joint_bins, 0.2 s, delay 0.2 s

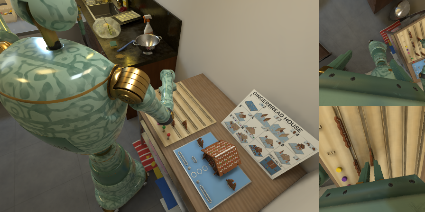R joints 18 20 -16 88 58 -117 8, 436 -293 85, 7 -7 -99, 70 -70 10, 13. L joints 136 51 -110 117 158 -112 99, 347 223 520, 0 0 -100, 0 -100 0, 110. Torso joints 532. Base. Camera -335 -433 942, 62 16 -77, 29 -96 3

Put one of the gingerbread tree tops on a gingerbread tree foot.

129 128 130 132 132 120 132 16 128 128 128 128 128 128 128 255 128 128 128 128
